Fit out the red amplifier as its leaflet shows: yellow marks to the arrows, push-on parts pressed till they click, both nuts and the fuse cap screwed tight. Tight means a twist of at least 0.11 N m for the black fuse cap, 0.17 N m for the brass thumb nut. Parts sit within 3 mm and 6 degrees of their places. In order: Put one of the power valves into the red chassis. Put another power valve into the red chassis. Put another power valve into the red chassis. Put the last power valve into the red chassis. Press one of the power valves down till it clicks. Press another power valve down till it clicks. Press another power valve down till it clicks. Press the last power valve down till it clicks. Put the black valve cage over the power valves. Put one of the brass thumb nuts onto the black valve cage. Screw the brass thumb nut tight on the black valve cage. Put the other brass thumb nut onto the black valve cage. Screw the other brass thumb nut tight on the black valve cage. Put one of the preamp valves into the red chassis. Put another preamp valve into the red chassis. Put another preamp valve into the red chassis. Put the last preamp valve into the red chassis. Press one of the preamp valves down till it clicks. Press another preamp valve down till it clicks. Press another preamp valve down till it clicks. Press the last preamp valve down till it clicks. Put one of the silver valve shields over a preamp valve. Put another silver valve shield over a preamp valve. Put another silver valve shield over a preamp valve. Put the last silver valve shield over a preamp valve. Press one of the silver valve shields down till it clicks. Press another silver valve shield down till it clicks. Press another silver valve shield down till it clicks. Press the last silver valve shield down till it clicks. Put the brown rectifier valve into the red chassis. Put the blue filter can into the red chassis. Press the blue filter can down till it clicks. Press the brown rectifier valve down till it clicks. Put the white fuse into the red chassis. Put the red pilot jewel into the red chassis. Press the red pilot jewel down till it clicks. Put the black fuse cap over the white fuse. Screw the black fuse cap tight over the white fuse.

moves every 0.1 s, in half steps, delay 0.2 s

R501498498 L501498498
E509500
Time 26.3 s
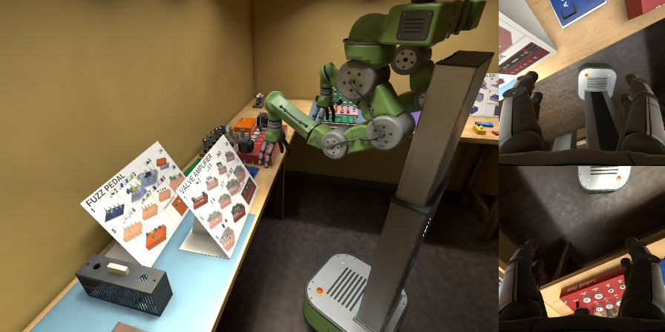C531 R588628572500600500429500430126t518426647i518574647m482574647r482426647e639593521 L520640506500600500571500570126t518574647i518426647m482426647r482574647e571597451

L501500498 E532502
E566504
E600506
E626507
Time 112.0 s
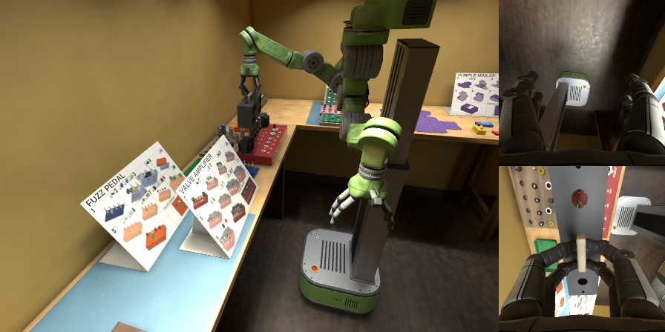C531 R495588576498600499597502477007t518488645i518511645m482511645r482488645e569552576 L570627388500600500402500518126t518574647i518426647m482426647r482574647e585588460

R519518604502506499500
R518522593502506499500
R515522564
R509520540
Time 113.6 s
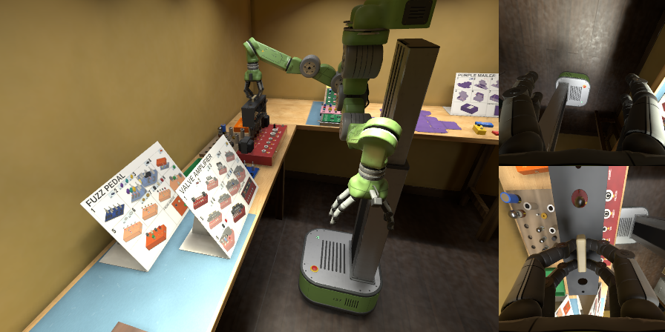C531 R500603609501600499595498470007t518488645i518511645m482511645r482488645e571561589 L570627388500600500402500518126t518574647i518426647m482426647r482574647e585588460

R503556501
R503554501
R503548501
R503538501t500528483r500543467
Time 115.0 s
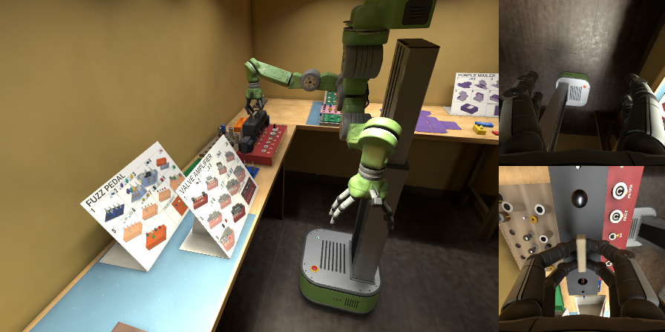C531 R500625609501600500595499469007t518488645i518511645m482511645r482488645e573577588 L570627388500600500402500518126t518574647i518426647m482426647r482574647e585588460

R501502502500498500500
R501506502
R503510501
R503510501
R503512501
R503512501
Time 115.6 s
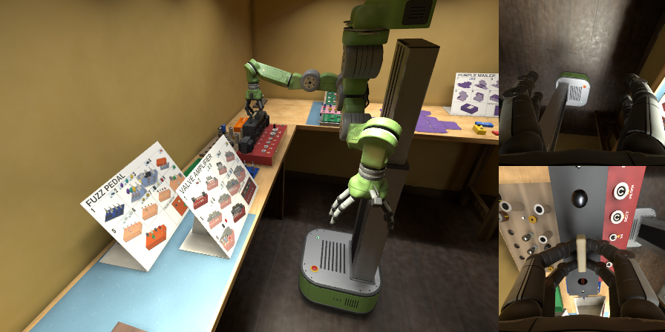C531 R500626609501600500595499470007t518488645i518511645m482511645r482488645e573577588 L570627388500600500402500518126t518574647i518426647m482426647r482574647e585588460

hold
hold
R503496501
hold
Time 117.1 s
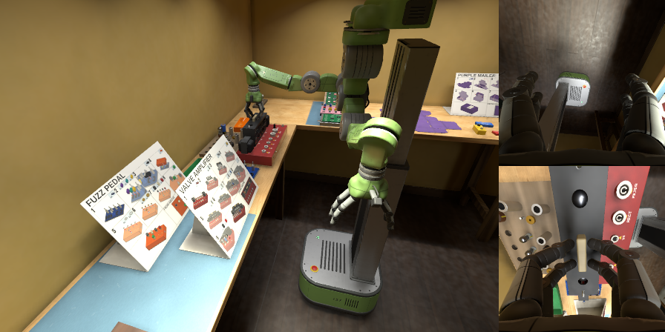C531 R500630609501600500595499470022t518480645i518518646m482519646r482481646e573579588 L570627388500600500402500518126t518574647i518426647m482426647r482574647e585588460

hold
hold
hold
R503480501i500499500
R505462504500502500500
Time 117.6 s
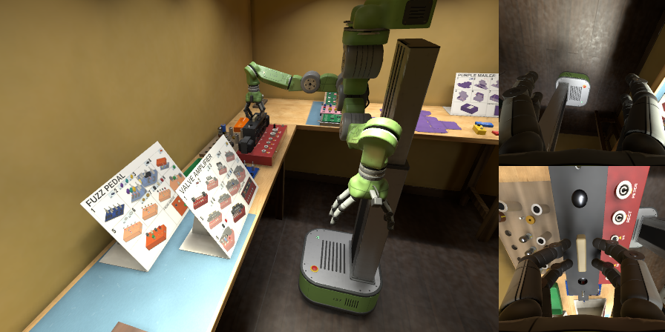C531 R500630609501600500595499470032t518476646i518524647m482524647r482477646e573579588 L570627388500600500402500518126t518574647i518426647m482426647r482574647e585588460

R516448518500512500500
R530450533500522500500
R537462540500528500500
R536480539500526500500
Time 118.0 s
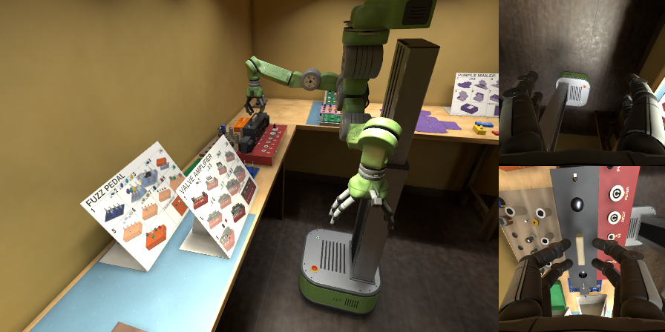C531 R502622611501600500593499464031t518476647i518523647m482524647r482477646e573576589 L570627388500600500402500518126t518574647i518426647m482426647r482574647e585588460

R523492525500516500500
hold
hold
hold
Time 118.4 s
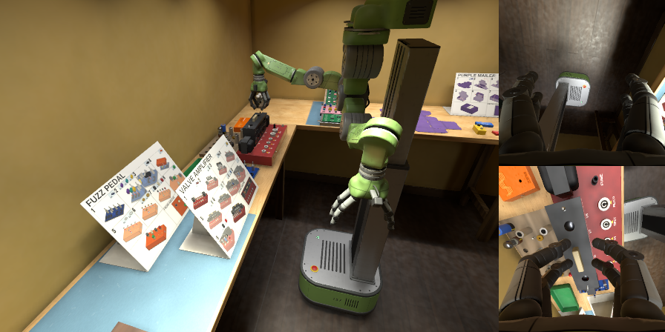C531 R507618618500600500587500451031t518476647i518523647m482524647r482477646e577574591 L570627388500600500402500518126t518574647i518426647m482426647r482574647e585588460

hold
hold
B503505500
B509513500
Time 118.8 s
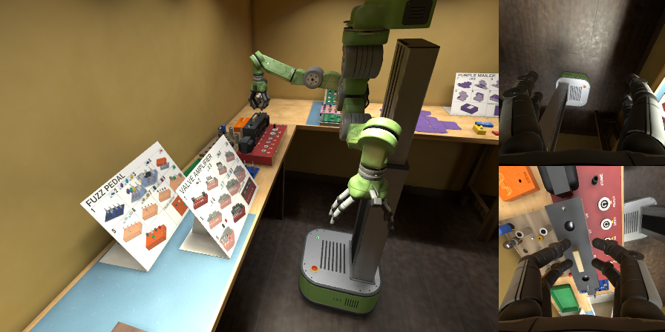C531 R507618617501600500587499451031t518476647i518523647m482524647r482477646e577574591 L570627388500600500402500518126t518574647i518426647m482426647r482574647e585588460

B515523500
B521532500
B526540500
B531547500
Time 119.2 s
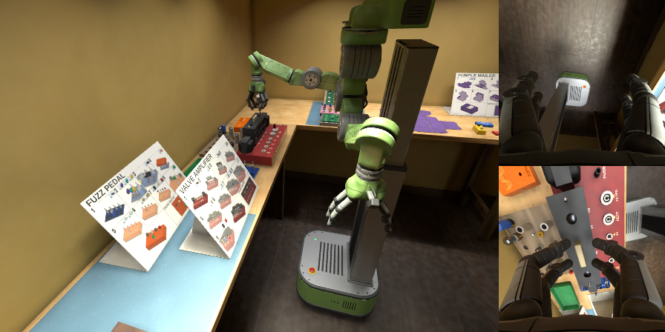C531 R503618614500600499587500451031t518476647i518523647m482524647r482477646e572574587 L566626385499600499402499518126t518574647i518426647m482426647r482574647e581588456

B534551500
B537555500
B537556500
B538557501
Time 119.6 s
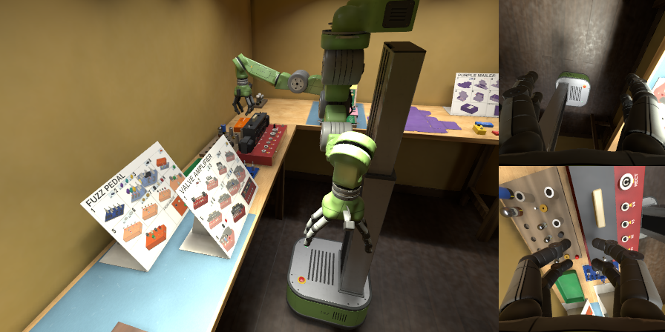C531 R483618597501600500587499451031t518476647i518523647m482524647r482477646e555574573 L546627368500600500402500518126t518574647i518426647m482426647r482574647e563588442

B537556501
B535553500
B531548500
B527542500
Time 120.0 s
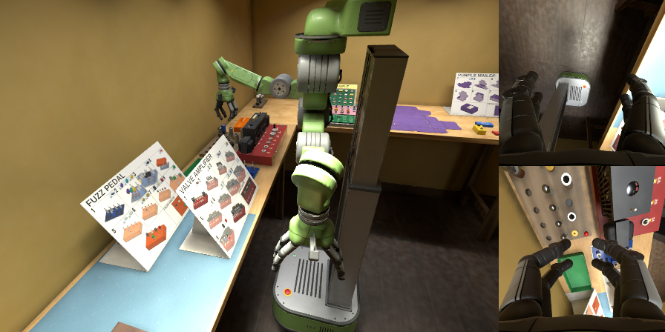C531 R460618579501600500587499451031t518476647i518523647m482524647r482477646e533574555 L524627350500600500402500518126t518574647i518426647m482426647r482574647e541588424

R509498506 B523535500
B518526500
B511516500
B505507500
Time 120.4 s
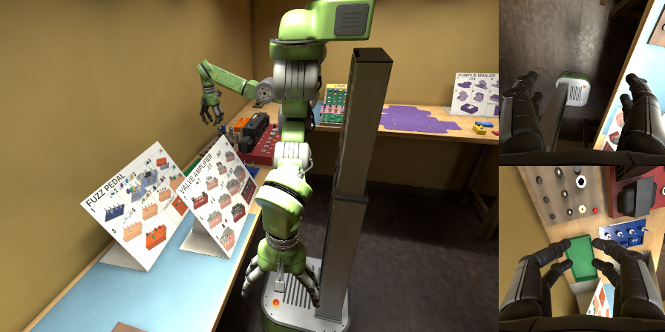C531 R446618566501600500587499451031t518476647i518523647m482524647r482477646e516574541 L509627337500600500402500518126t518574647i518426647m482426647r482574647e525588410

hold
hold
hold
hold
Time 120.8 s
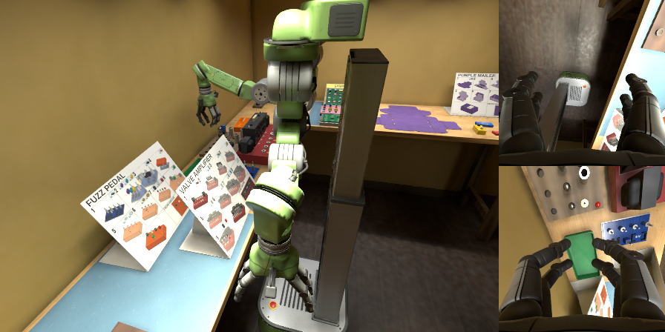C531 R442618564501600500587499451031t518476647i518523647m482524647r482477646e512574537 L506627335500600500402500518126t518574647i518426647m482426647r482574647e520588407

hold
hold
hold
hold
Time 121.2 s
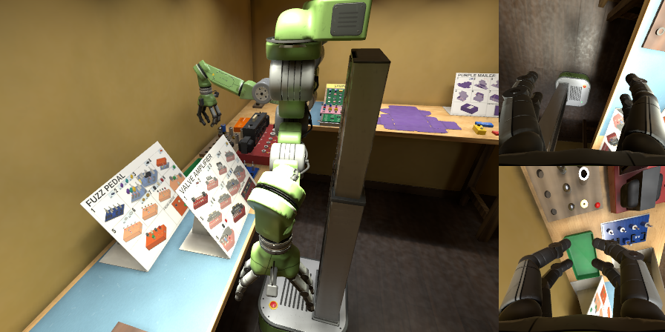C531 R442618564501600500587499451031t518476647i518523647m482524647r482477646e512574538 L505627335500600500402500518126t518574647i518426647m482426647r482574647e520588406

hold
hold
R510496515500494500500
R516496530500488500500
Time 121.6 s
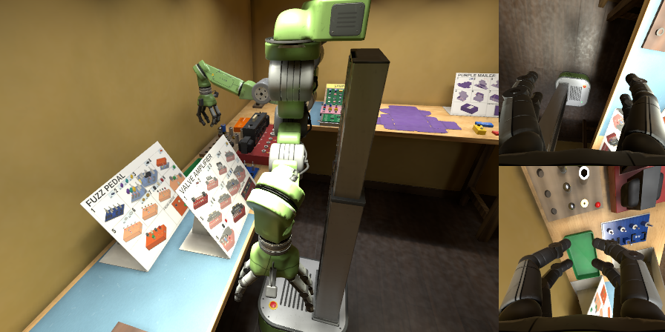C531 R442618564501600500587499451031t518476647i518523647m482524647r482477646e512574537 L505627335500600500402500518126t518574647i518426647m482426647r482574647e520588406

R528504556500478500500
R541518576500468500500
R550532594500462500500
R554540603500458500500
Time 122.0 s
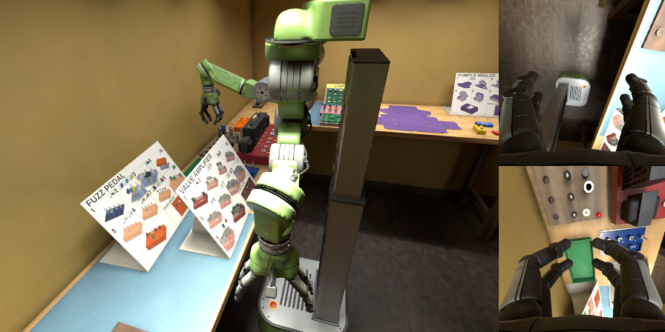C531 R446619572501600500592499462031t518476647i518523647m482524647r482477646e513573540 L505627334500600500402500518126t518574647i518426647m482426647r482574647e520588406

R555544605501456502500
R554544603501458502500
R555544602500458500500
R554544603500456500500
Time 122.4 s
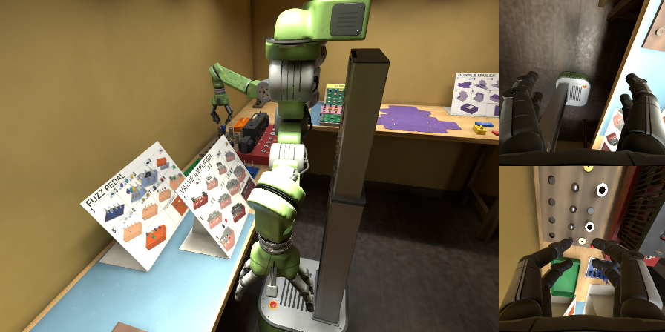C531 R457627593500600500600500492031t518476647i518523647m482524647r482477646e517575547 L506627335500600500402500518126t518574647i518426647m482426647r482574647e520588406

R554546603501456502500
R552546602501458502500
R553548599503460501500e506512555 Le500498500
R550548594503462501500
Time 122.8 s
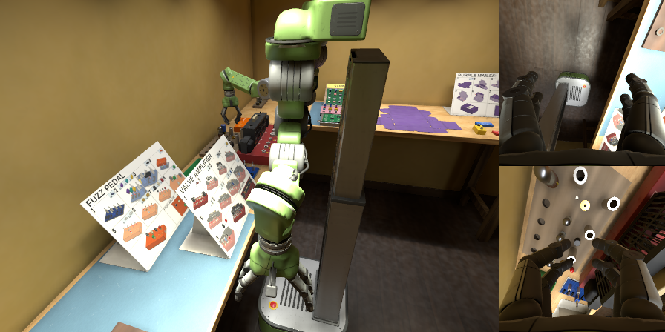C531 R468637615500600499597500523031t518476647i518523647m482524647r482477646e519576557 L505627335500600500402500518126t518574647i518426647m482426647r482574647e520588406

R541546576503468501500
R528538556504476502500
R518532531503486501500
R510522515501494502500
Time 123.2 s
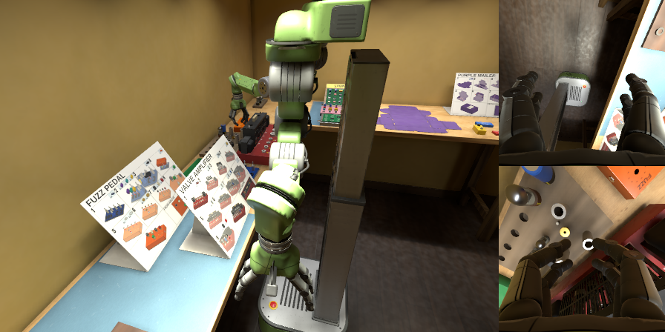C531 R477647633500600499589500546031t518476647i518523647m482524647r482477646e520577569 L505626335500600500402500518126t518574647i518426647m482426647r482574647e520587406

R504510502
R502502499
hold
hold
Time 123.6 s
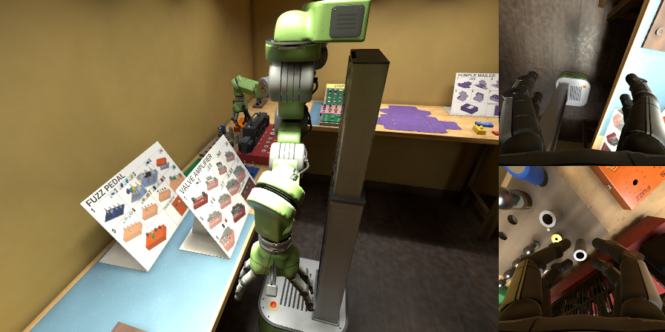C531 R478651636500600499586501550031t518476647i518523647m482524647r482477646e520578572 L505626335500600500402500518126t518574647i518426647m482426647r482574647e520587406

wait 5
R501498497
hold
R501500497
R501500497500498500500
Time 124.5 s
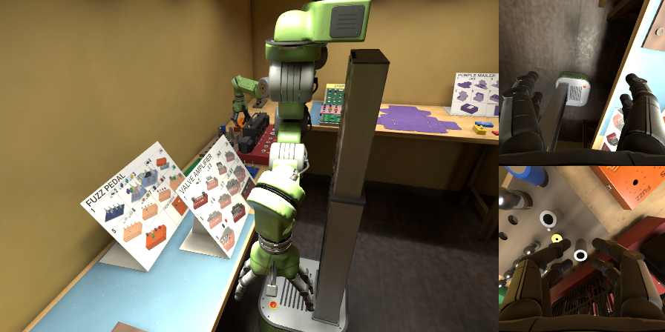C531 R478651636500600500586501550031t518476647i518523647m482524647r482477646e520579572 L505626335500600500402500518126t518574647i518426647m482426647r482574647e520587406

hold
hold
R498510501502500499500
R497522502
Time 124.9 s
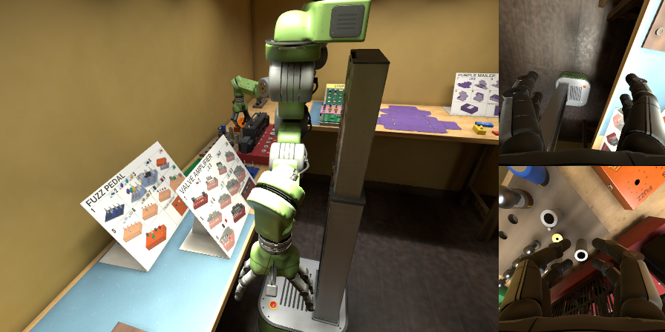C531 R478652636500600500586501551031t518476647i518523647m482524647r482477646e520579572 L505626335500600500402500518126t518574647i518426647m482426647r482574647e520587406

R496528500
R499526498
R502516499
hold
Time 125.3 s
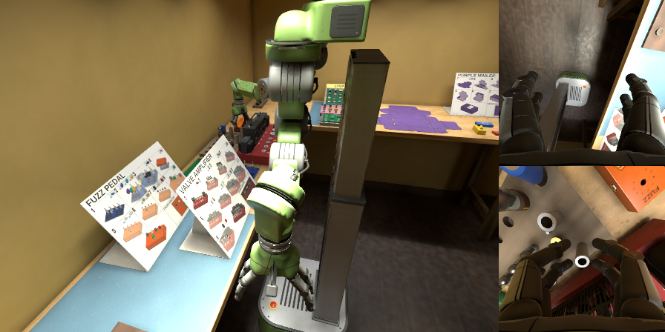C531 R477656636500600500586500551031t518476647i518523647m482524647r482477646e519580573 L505626335500600500402500518126t518574647i518426647m482426647r482574647e520587406

hold
hold
Rt500503500i500497500m500497500r500502500
Rt500505500i500495500m500495500r500504500
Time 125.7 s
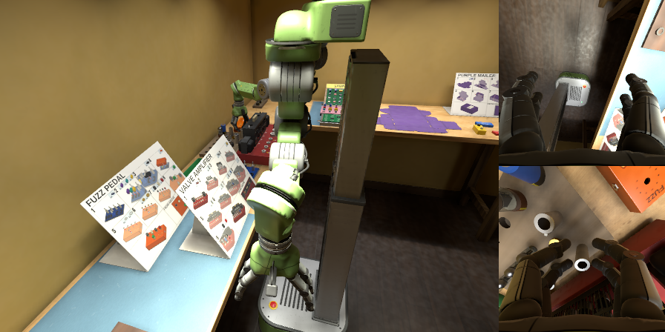C531 R477658636500600500586500551031t518476647i518523647m482524647r482477646e519581573 L505626335500600500402500518126t518574647i518426647m482426647r482574647e520587406

Ri500495500m500495500r500504500
Rt500505500i500495500m500495500r500504500
Rt500505500i500495500m500495500r500504500
Rt500505500i500495500m500499500r500499500
Rt500505500i500495500r500499500
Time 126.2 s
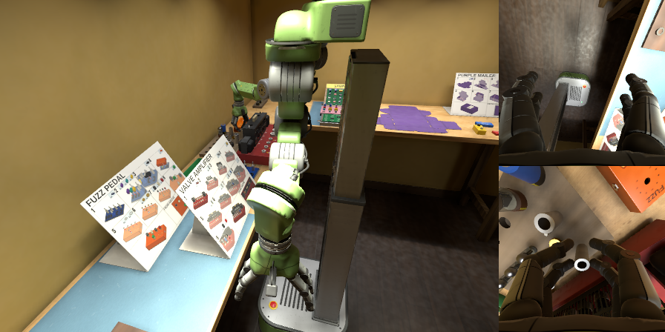C531 R477658636500600500586500551021t518482646i518518647m482520647r482480647e519581573 L505626335500600500402500518126t518574647i518426647m482426647r482574647e520587406

Rt500505500i500495500m500500499
Rt500505500i500495500
Rt500505500i500495500r500501500
Rt500505500i500495500
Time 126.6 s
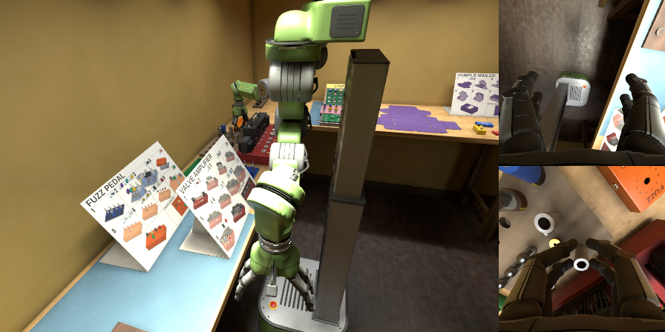C531 R477658636500600500586500551009t518488647i518513647m482519647r482478647e519581573 L506626335500600500402500518126t518574647i518426647m482426647r482574647e520587406

Rt500505500i500495500
Rt500501499i500498499m500497499r500503499
Rt500503498i500493497m500492498r500508498
Rt500502498i500495497m500494498r500507498
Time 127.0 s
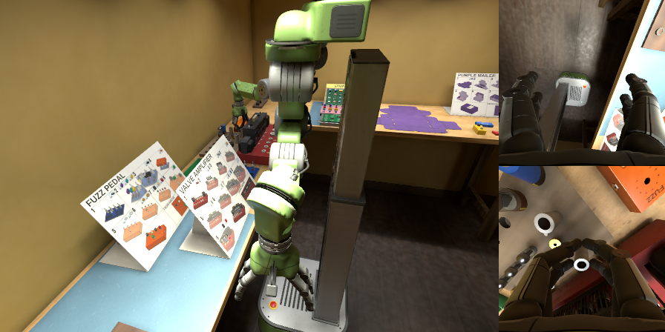C531 R477658636500600500586500551000t518493647i518508647m482519647r482479647e519581573 L505626335500600500402500518126t518574647i518426647m482426647r482574647e520587406

Rt500505498i500492496m500491497r500510497
Rt500501499i500497498m500496498r500505498
Rm500496499
hold
